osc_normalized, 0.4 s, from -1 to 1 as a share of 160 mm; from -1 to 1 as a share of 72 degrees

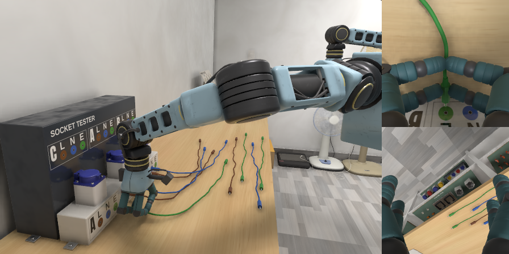R 345 -249 269, 0 0 -100, 0 100 0, 112, tips 19 -66 131, 19 66 131, -19 66 131, -19 -66 131. L 360 592 13, 0 0 -100, -62 78 0, 0, tips 19 6 109, 19 -6 109, -19 -10 107, -19 11 107. Base. Camera -222 856 416, 78 -57 -26, -59 -81 0

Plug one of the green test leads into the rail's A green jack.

[0.000, 0.000, 0.000, 0.000, 0.000, 0.000, -1.00, 0.000, 0.000, 0.000, 0.000, 0.000, 0.000, 0.000, 0.000, 0.000, 0.000, 0.000, 0.000, 0.062, 0.052, 0.005, 0.000, 0.000, 0.000, 1.00, 0.000, 0.000, 0.000, 0.000, 0.000, 0.000, 0.000, 0.000, 0.000, 0.000, 0.000, 0.000, 0.000, 0.000, 0.000]
